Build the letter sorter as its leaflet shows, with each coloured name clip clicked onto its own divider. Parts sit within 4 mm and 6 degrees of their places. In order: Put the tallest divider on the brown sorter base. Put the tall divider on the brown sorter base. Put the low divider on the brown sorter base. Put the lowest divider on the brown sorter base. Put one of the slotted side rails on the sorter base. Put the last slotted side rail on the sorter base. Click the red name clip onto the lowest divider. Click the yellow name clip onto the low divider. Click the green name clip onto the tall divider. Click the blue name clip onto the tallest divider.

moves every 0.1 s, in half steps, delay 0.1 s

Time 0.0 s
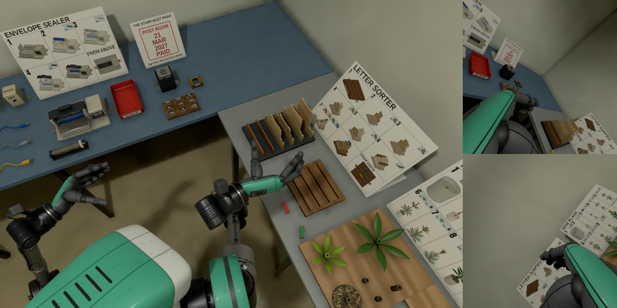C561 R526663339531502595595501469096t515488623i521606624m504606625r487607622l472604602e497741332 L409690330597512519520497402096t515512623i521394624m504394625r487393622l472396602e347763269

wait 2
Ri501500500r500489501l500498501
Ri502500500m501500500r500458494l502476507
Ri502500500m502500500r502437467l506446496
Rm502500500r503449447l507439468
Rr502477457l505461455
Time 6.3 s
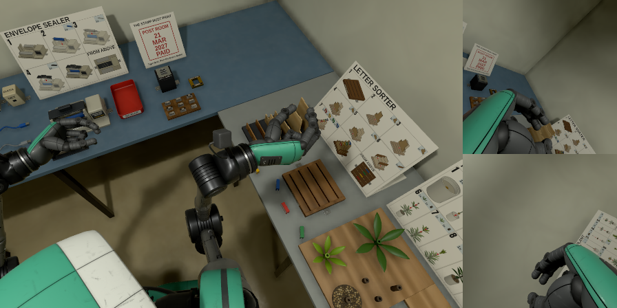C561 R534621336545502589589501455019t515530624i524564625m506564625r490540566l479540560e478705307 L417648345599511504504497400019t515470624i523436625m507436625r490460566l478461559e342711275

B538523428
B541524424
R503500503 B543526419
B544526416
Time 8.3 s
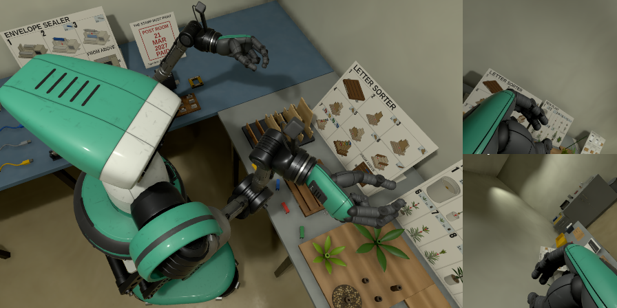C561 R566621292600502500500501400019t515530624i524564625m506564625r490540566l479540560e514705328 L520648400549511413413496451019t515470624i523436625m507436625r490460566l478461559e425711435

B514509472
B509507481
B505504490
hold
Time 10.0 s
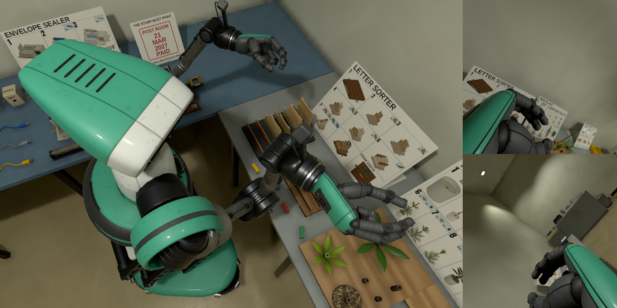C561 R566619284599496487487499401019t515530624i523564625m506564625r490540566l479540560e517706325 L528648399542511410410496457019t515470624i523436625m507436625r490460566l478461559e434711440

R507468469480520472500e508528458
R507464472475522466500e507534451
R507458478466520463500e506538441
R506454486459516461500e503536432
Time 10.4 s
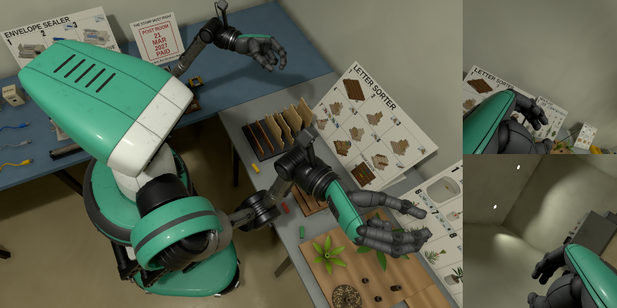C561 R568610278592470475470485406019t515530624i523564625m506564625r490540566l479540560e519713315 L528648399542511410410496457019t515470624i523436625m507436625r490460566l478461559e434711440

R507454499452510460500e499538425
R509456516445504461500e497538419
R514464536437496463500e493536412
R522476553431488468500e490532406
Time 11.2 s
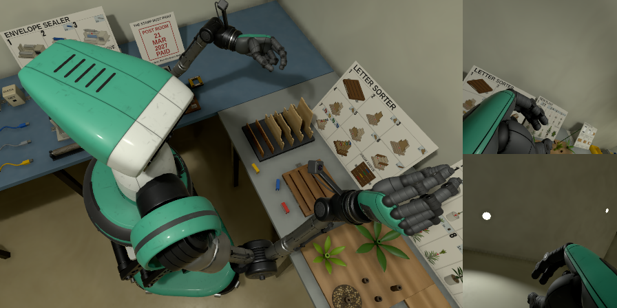C561 R576602298571439535467427440019t515530624i523564625m506564625r490540566l479540560e516724280 L528648399542512410410496457019t515470624i523436625m507436625r490460566l478461559e434711440

R559606576422456530500e468504397
R558642564428454546500e458502400
R553676546436452564500e448500404
R540702526443454577500e441498408
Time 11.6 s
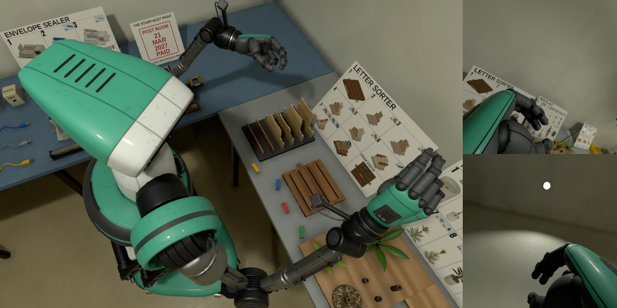C561 R586625312566480573499403474019t515530624i523564626m506564625r490540566l479540560e511725266 L528648399542511410410496457019t515470624i523436625m507436625r490460566l478461559e434711440

R518710505449458584500e437492414
R498704489455464587500e439486418
R477688475461470587500e445476425
R464668463463476585500e452472433
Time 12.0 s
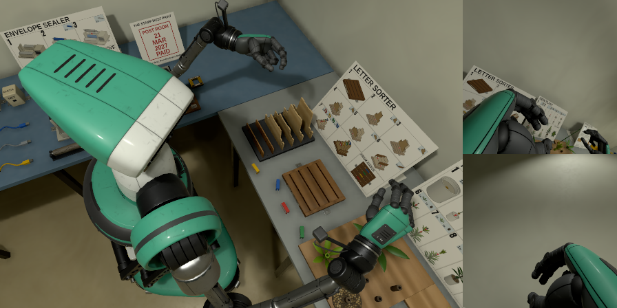C561 R588668313537537585555417512019t515530624i523564625m506564625r490540566l479540560e498724249 L528648399542512410410496457019t515470624i523436625m507436625r490460566l478461559e434711440

R452646457467482579500
R448626455470486574500
R448604455473490565500
R451582455476492557500
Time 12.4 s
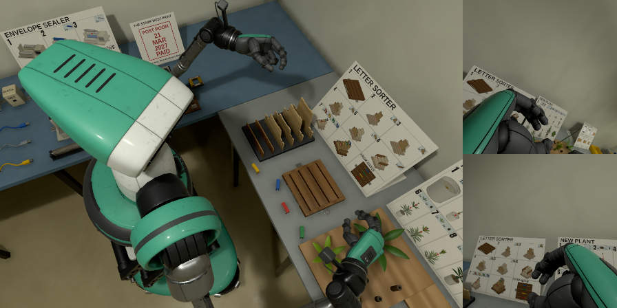C561 R576701304495566575587467535019t515530624i523564625m506564625r490540566l479540560e487718235 L528648399542511410410496457019t515470624i523436625m507436625r490460566l478461559e434711440

R455564460478496547500
R463548469483496537500
R471532477486498526500
R482518486491498517500
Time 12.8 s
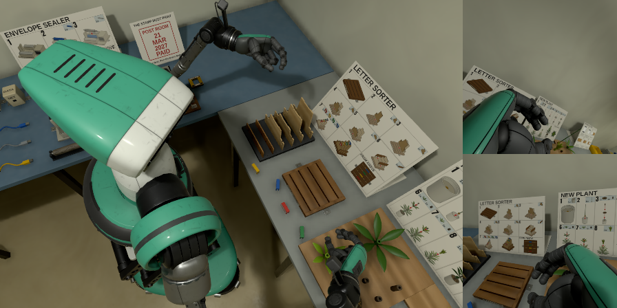C561 R568711297476570567592494539019t515530624i523564625m506564625r490540566l479540560e485714231 L528648399542511410410496457019t515470624i523436625m507436625r490460566l478461559e434711440

R492508494
hold
R500500500500500500500
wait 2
L509522516506500500500
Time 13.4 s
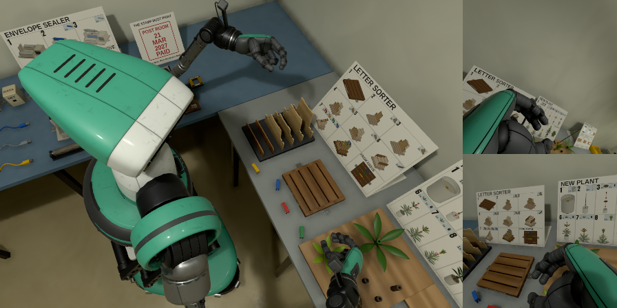C561 R567713296472571565592500539019t515530624i523564625m506564625r490540566l479540560e484713229 L528648399542511410410496457019t515470624i523436626m507436625r490460566l478461559e434711440

L521546532511500503500
L533568548517500506500
R500498500 L538578557520502507500
L540586561522502507500
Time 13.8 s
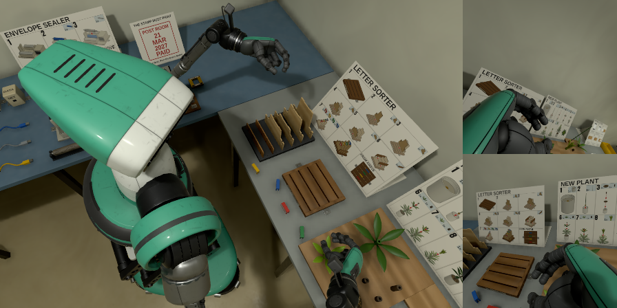C561 R566713296472571565592500539019t515530624i523564625m506564625r490540566l479540560e484713229 L532658406542520411410498457019t515470624i523436625m507436625r490460566l478461559e432712440

L541586560522500507500
L541584560522500507500
L541584560522500507500
L540586561522500507500
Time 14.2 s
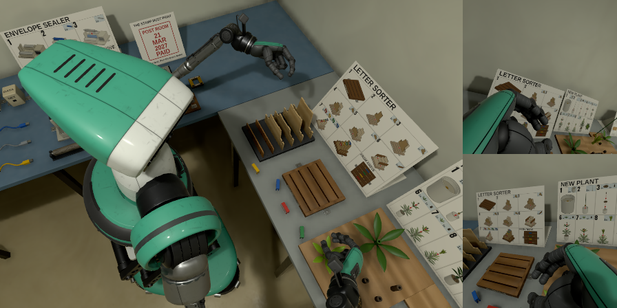C561 R566712296472571565592500539019t515530624i523564625m506564625r490540566l479540560e484713229 L542678420539537416409501458019t515470624i523436625m507436625r490460566l478461559e432712440

L541586560522500507500
L542586561522500507500
L541586560525500507500
L541586560525500507500
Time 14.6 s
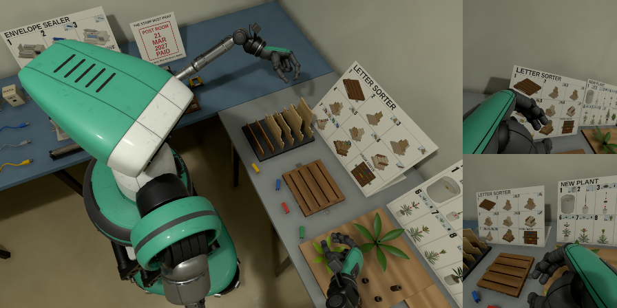C561 R567713296472571565592500539019t515530624i523564625m506564625r490540566l479540560e484713229 L549694431537549421409502459019t515470624i523436625m507436625r490460566l478461559e435711440

L541586560522500507500
L541584560522500507500
L538582557522500507500
L533570548520498504500
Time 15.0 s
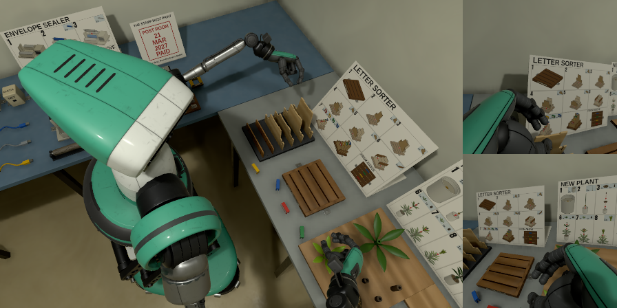C561 R567713296472571565592500539019t515530624i523564625m506564625r490540566l479540560e484713229 L557712443533563430408505461019t515470624i523436625m507436625r490460566l478461559e442709439

L527554538514498503500
L515530522510498502500
hold
hold
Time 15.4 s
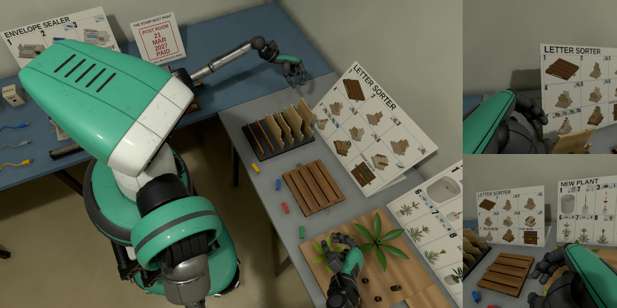C561 R567713296472571565592500539019t515530624i523564625m506564625r490540566l479540560e484713229 L562722449532569435408506461019t515470624i523436625m507436625r490460566l478461559e448707437

hold
hold
L509516483
L517532465499500501500
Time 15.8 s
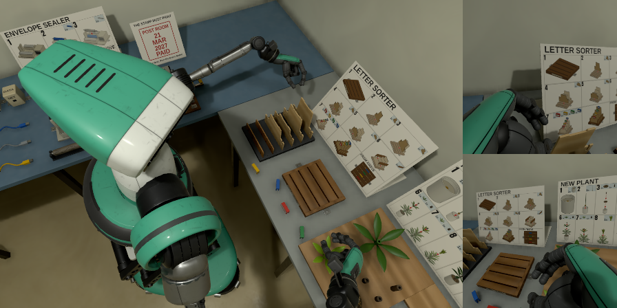C561 R567713296472571565592500539019t515530624i523564625m506564625r490540566l479540560e484713229 L562722449533569436408506460019t515470624i523436625m507436625r490460566l478461559e448707437

L521544454
L520540457
L519538461
L516534467
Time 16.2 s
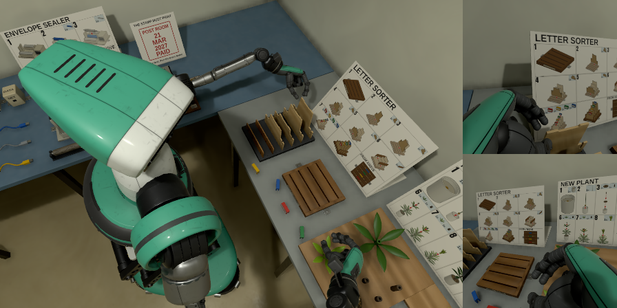C561 R567713296472571565592500539019t515530624i523564625m506564625r490540566l479540560e484713229 L566730441532569435408506461019t515470624i523436625m507436625r490460566l478461559e450710434

L509520481500498500500
hold
L500500500
Lt500498500i500503500m500503500
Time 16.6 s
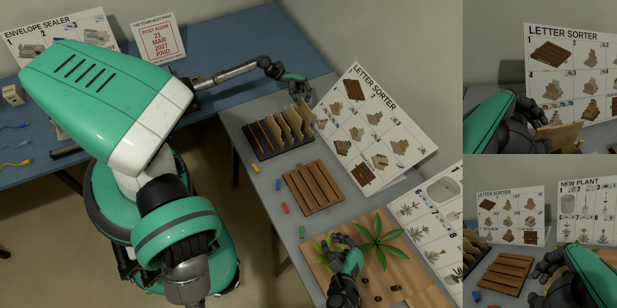C561 R567713296472571565592500540019t515530624i523564625m506564625r490540566l479540560e484713229 L568733437533569435409506460019t515470624i523436625m507436625r490460566l478461559e450712432

Lt500495500i500505500m500505500
Li500505500m500506500
Lt500496500i500506500m500506500
Lt500496500i500506500m500506500
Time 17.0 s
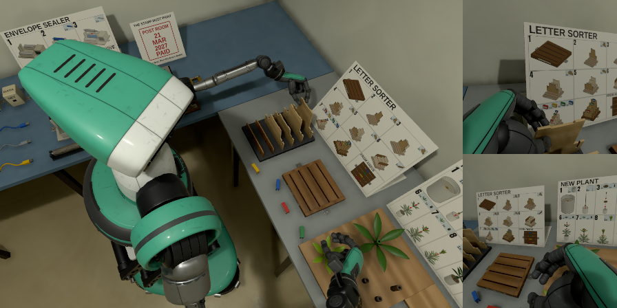C561 R567713296472571565592500539019t515530624i523564625m506564625r490540566l479540560e484713229 L568734438532569435409505460008t515465624i524441626m507442626r490460566l478461559e450712432

Lt500496500i500506500m500506500
Lt500496500i500506500m500506500
Lt500500499i500502499m499501499
Lt501491497i499504498m499504497r500500498
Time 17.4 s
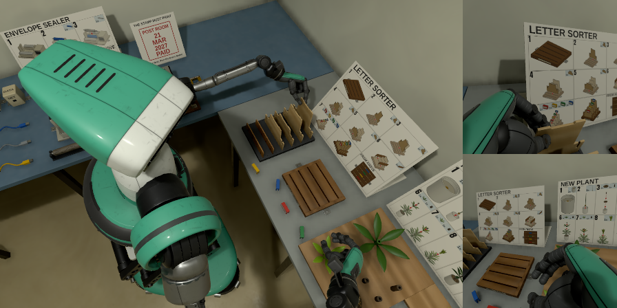C561 R567713296472571565592500540019t515530624i523564625m506564625r490540566l479540560e484713229 L568734438533569435409506460001t515463625i524447626m507447626r490460566l478461559e450712432

Lt502483493i498507496m499507495r500500497l501499497
L500496500t502478491i498509496m499509495
L500484500t502480492r500500497
L500470500r500500497l501500498
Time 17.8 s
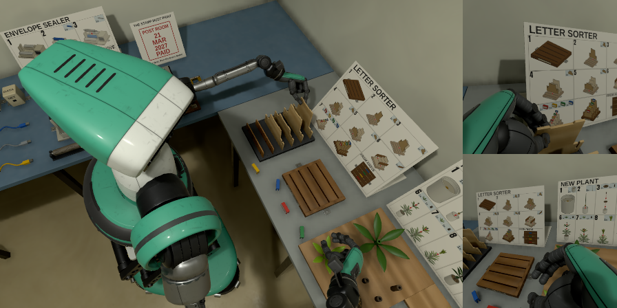C561 R567713296472571565592500539019t515530624i523564625m506564625r490540566l479540560e484713229 L568733438532569435409505460000t515461624i524447625m506448625r490460564l479460557e450712432

L500464500r500500497l500500498
L500466500i497509496r500500497l500500498
L500478500
Lr500499497l500499498
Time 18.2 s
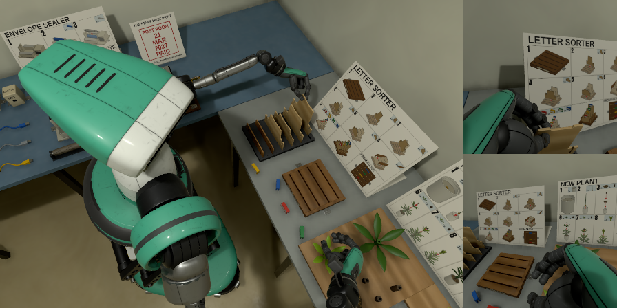C561 R567713296472571565592500540019t515530624i523564625m506564625r490540566l479540560e484713229 L568727438533569436409506460000t515461624i523447625m506448625r490460560l479460554e451711433

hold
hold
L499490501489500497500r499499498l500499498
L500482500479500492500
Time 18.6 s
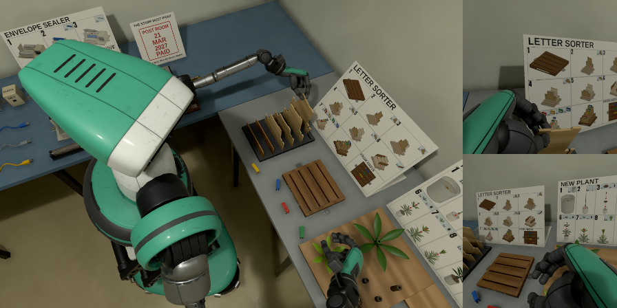C561 R567713296472571565592500539019t515530624i523564625m506564625r490540566l479540560e484713229 L568726438533567434409505460000t515461624i523447625m506448625r490459557l478459552e451711433

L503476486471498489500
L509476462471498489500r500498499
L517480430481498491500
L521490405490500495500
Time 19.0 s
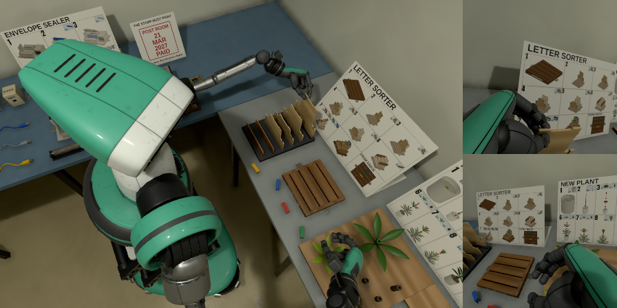C561 R567713296472571565592500539019t515530624i523564625m506564625r490540566l479540560e484713229 L569721433538553424409504458000t515461624i523447625m506448625r490457556l478458551e451713431

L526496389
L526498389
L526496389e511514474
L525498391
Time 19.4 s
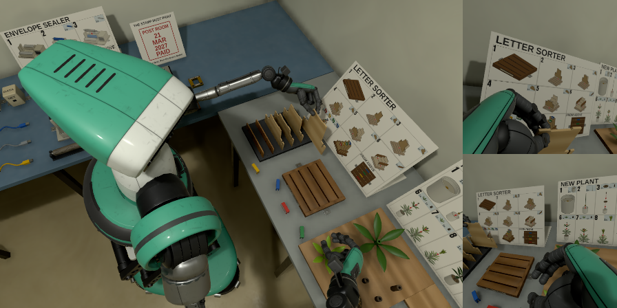C561 R567713296472571565592500540019t515530624i523564625m506564625r490540566l479540560e484713229 L574720411538551423409504458000t515461624i523447625m506448625r490457556l478458551e452718425

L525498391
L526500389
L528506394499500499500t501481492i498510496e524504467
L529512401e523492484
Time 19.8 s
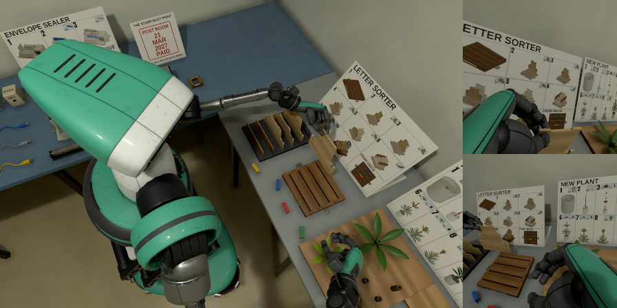C561 R567713296472571565592500540019t515530624i523564625m506564625r490540566l479540560e484713229 L579721389538551423409504458000t515461624i523447625m506448625r490457556l478458551e456720418

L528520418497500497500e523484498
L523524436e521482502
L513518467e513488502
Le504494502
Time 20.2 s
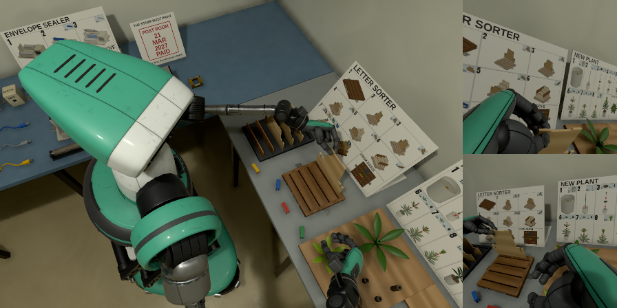C561 R567713296472571565592500539019t515530624i523564625m506564625r490540566l479540560e484712229 L585725373538549422409505458000t515461624i523447625m506448625r490457556l478458551e461717416

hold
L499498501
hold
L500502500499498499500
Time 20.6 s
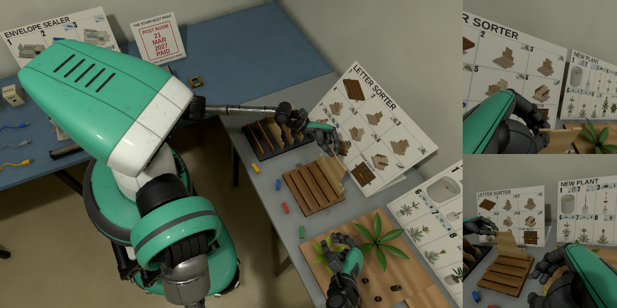C561 R567713296472571565592500539019t515530624i523564625m506564625r490540566l479540560e484712229 L585725373538549422409505458000t515461624i523447625m506448625r490457556l478458551e461717416

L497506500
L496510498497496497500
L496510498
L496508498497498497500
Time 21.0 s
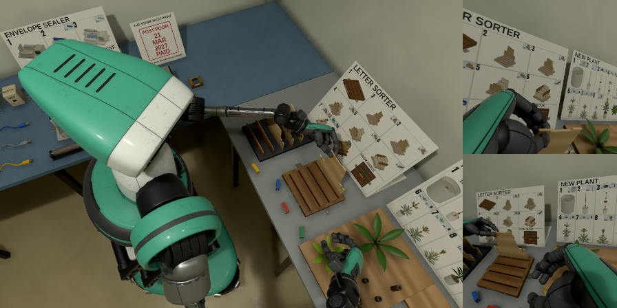C561 R567713296472571565592500539019t515530624i523564625m506564625r490540566l479540560e484712229 L584727373541548422410506456000t515461624i523447625m506448625r490457556l478458551e460719416

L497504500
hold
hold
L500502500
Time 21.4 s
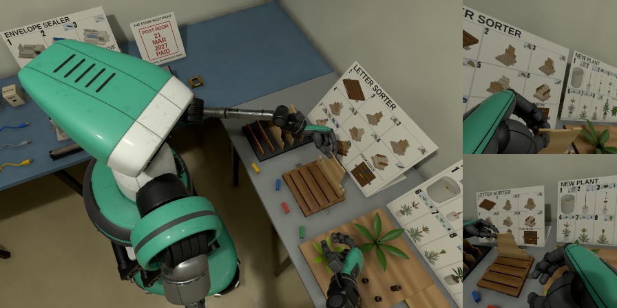C561 R567713296472571565592500539019t515530624i523564625m506564625r490540566l479540560e484712229 L584727373541547422410506456000t515461624i523447625m506448625r490457556l478458551e459719415

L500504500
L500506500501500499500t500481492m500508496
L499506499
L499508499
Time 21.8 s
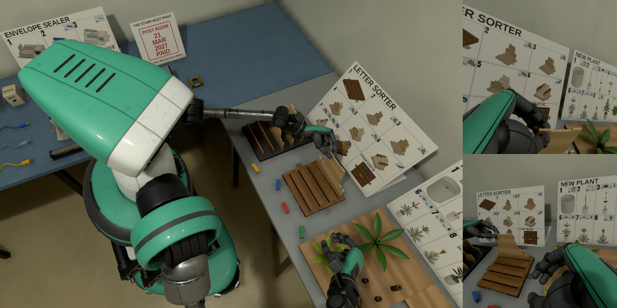C561 R567713296472571565592500539019t515530624i523564625m506564625r490540566l479540560e484712229 L584728373542547422410507456000t515461623i523447625m506447625r490457556l478458551e459719415

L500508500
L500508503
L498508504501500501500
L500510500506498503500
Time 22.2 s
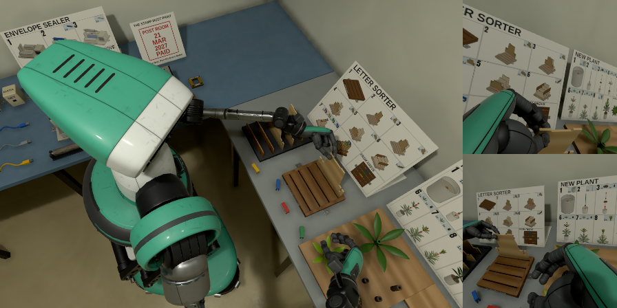C561 R566712295472571565592500539019t515530624i523564625m506564625r490540566l479540560e484712229 L584729372542547422410507456000t515461623i523447625m506447625r490457556l478458551e459719415

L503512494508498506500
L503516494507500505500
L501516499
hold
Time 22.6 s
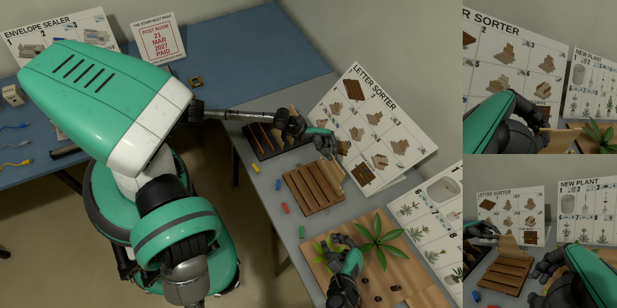C561 R566712295472571565592500540019t515530624i523564625m506564625r490540566l479540560e484712229 L585729372542550424411508456000t516461623i523447625m507447625r490457556l478458551e460719414

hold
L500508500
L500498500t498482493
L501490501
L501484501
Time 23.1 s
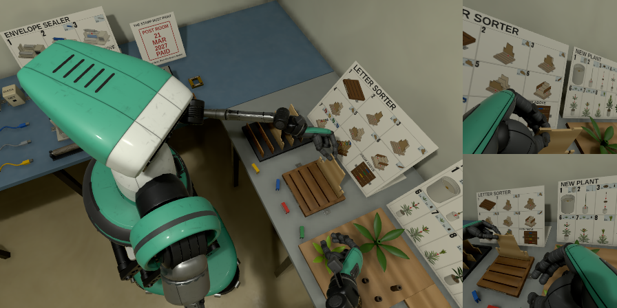C561 R566713295472571565592500539019t515530624i523564625m506564625r490540566l479540560e484712229 L584729372541551424410507456000t516461623i523447625m507447625r490457556l478458551e460719414

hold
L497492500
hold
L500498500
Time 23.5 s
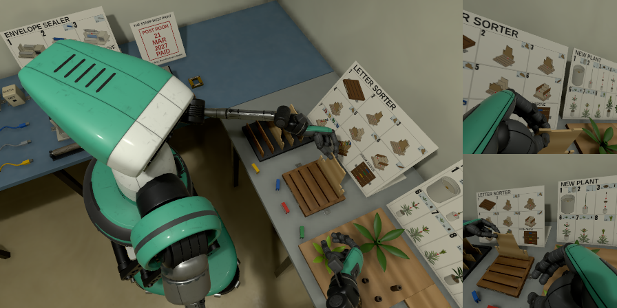C561 R567712296472571565592500540019t515530624i523564625m506564625r490540566l479540560e484712229 L585727372541551424410507456000t515461624i523447625m507447625r490457556l478458551e460719415

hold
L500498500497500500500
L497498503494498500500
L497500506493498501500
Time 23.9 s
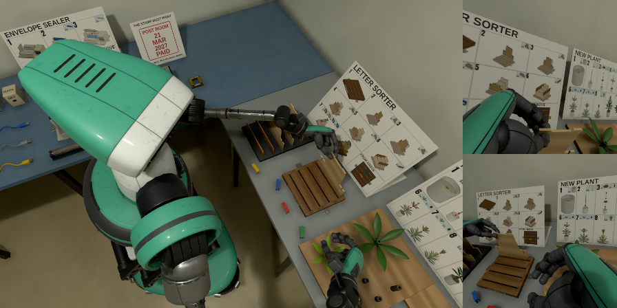C561 R567713296472571565592500540019t515530624i523564625m506564625r490540566l479540560e484712229 L585727372541551424410507456000t515461624i523447625m507447625r490457556l478458551e460719415

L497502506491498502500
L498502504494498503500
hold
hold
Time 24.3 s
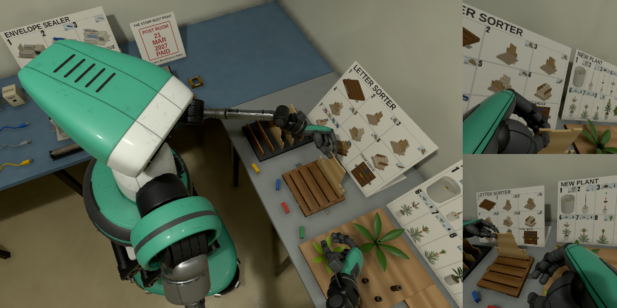C561 R567713296472571565592500539019t515530624i523564625m506564625r490540566l479540560e484712229 L584727373542547422411503454000t515461624i523447625m507447625r490457556l478458551e459720415

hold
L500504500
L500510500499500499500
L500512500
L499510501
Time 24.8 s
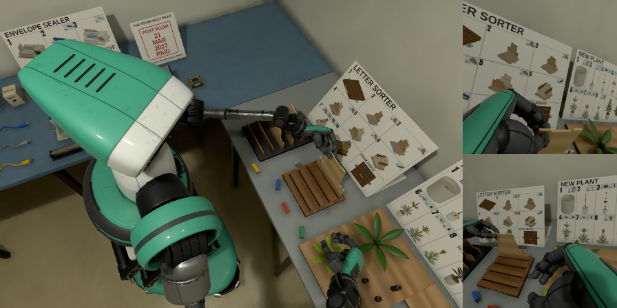C561 R567713296472571565592500539019t515530624i523564625m506564625r490540566l479540560e484712229 L584729373542547422411503454000t515461624i523447625m507447625r490457556l478458551e459720414

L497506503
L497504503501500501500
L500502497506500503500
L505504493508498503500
